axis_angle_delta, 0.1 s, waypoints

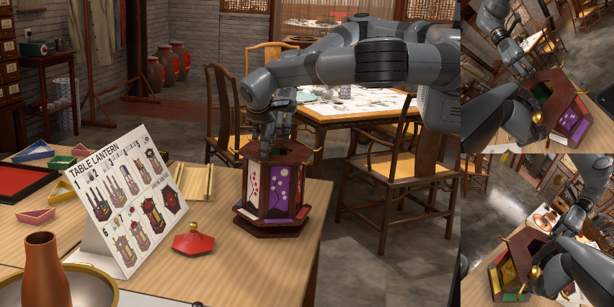R 494 -17 261, 1 -1 -100, 5 100 0, 28, tips 17 24 124, 26 69 125, 6 69 124, -13 42 60. L 521 155 255, -1 1 -100, -7 100 1, 28, tips 16 -25 123, 26 -70 125, 6 -69 124, -13 -40 63. Base. Camera 287 1459 712, 23 -91 -33, -97 -26 3

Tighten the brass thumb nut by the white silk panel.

right position: 0.0 0.0 0.0; rotation: 0.01 0.02 1.00 40.2; gripper: 2.8; thumb: -0.1 0.0 0.0; index: 0.0 -0.1 0.0; middle: 0.0 -0.1 -0.1; ring: 0.0 -0.1 0.6
left position: 0.0 -0.2 -0.1; rotation: 0.00 0.00 1.00 40.0; gripper: 2.9; thumb: 0.0 0.0 0.0; index: 0.0 0.1 0.0; middle: 0.0 0.0 0.0; ring: 0.0 0.0 0.2
base: -0.1 0.0 0.0
